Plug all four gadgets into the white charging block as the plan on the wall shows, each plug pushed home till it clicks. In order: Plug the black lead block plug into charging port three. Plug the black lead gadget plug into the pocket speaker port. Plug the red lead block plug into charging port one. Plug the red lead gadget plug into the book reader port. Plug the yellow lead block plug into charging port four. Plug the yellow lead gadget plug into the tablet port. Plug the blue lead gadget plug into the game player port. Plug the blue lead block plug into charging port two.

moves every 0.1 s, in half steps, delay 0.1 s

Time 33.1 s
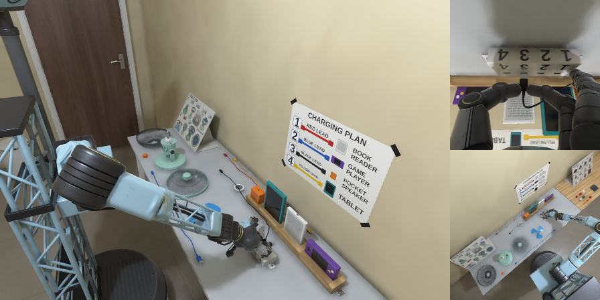C530 R543717434563568537453496588009t500481658i530595676m500513661r470595677e428588370

hold
R500508500
R498510500
R498512500
R498514502
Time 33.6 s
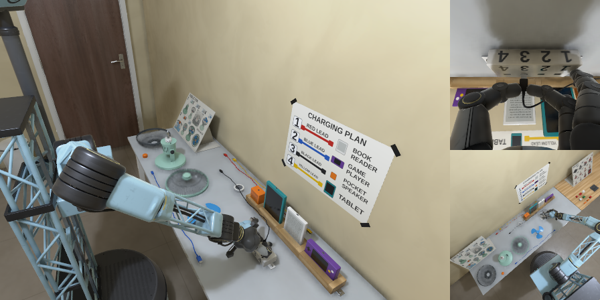C530 R543717434562569538453494588009t500481658i530596675m500513661r470595677e428589369

R498516502
hold
hold
hold
R498508502
R498500502
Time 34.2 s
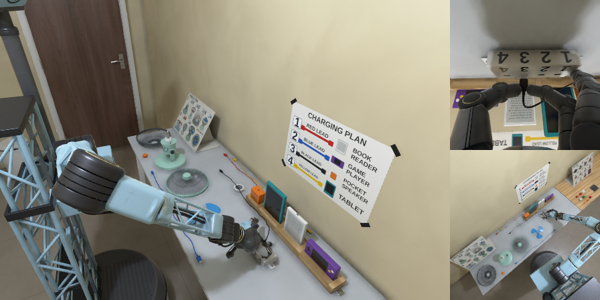C530 R543717434562569538453493588009t500481658i530596675m500513661r470595677e427590369

R498494502493498495500
R498490502
hold
hold
Rt500515491i500499501m500476484r500498500
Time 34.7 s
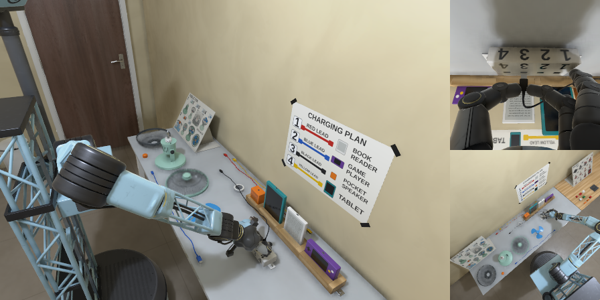C530 R543716434563569537452496588009t500481658i530594676m500513661r470595677e428587370

Rt500511493i500497502m500481488
Rt500513492i500498501m500479486
Rt500514491i500499500m500477484r500501500
Rt500516490m500474482
Rt500518489i500501500m500472480
R500500500498500502500
R502500502494500511500
R505500503490500519500t500516490i500499500m500474482
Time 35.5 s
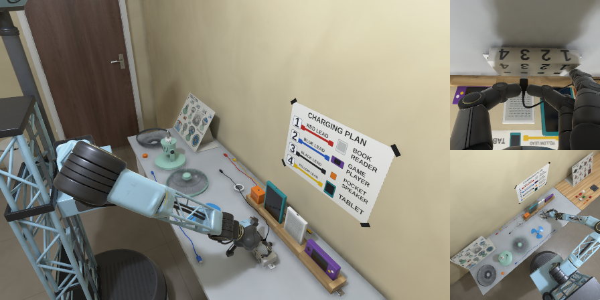C530 R543716434560571536452496588009t500481658i530595676m500513661r470594677e430584373

R503500505491498514500t500517489m500472480
R500502502495500507500
R500504498t500516490m500474482
R500504500498500500500t500517489m500473481
R500506500m500472480
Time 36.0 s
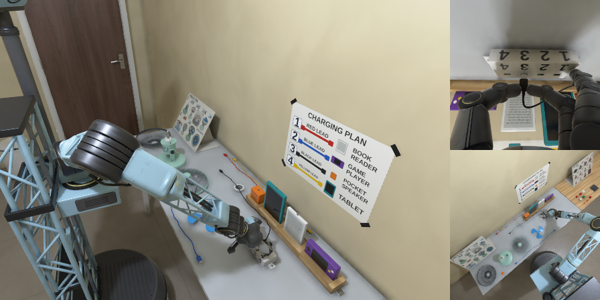C530 R543717434555577533453496588009t500481658i530595676m500513661r470594677e434578380

R500508500
R500508500i500499501
R498510500
R498512502
R498512502
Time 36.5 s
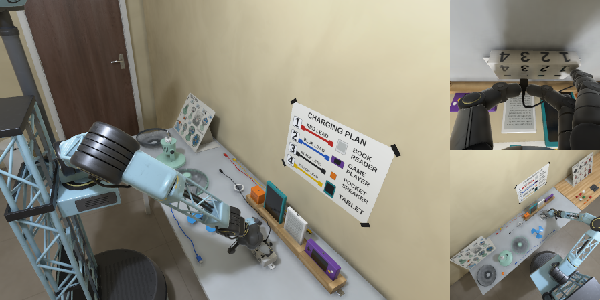C530 R544717434554577534453495588009t500481658i530596676m500513661r470594677e434579379

R498512502
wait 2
R498504502
R498498502
R498496502499500488500
R498494502504500481500
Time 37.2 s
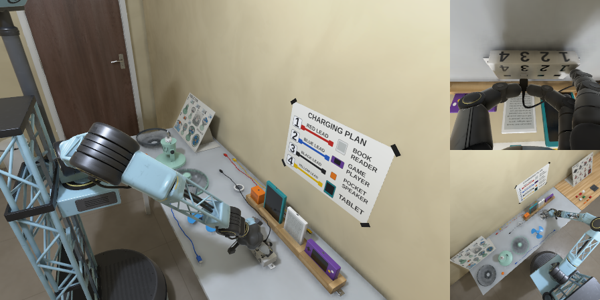C530 R544717434555577534453495588009t500481658i530595676m500513661r470594677e433580378

R498496498508500478500
R498500500508500480500e457568433
R498502500507500484500
R500502500505500487500
hold
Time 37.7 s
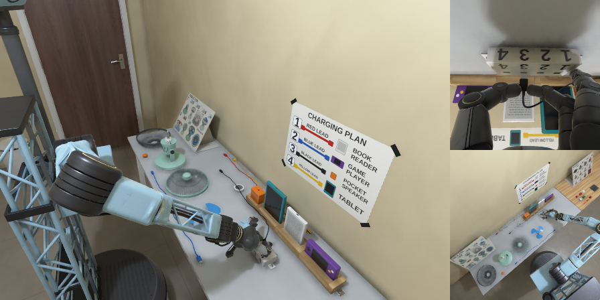C530 R543716434565565539452496588009t500481658i530596676m500513661r470594677e424594364

R500500500
hold
hold
hold
hold
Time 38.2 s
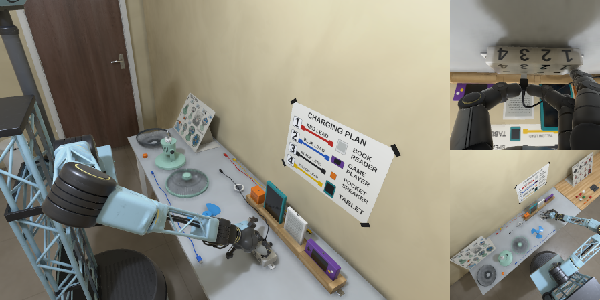C530 R543716434567563539452496588009t500481658i530596676m500513661r470594677e423595363

hold
R500502500
R500504500
R500506500
R500506500
R500506502
hold
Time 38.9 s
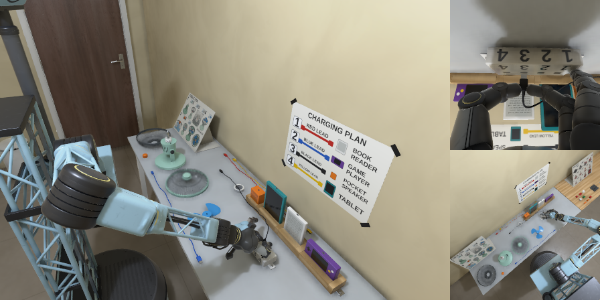C530 R543716434567563540452496588009t500481658i530596676m500513661r470594677e423596363

hold
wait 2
R500500500
R500496500
hold
hold
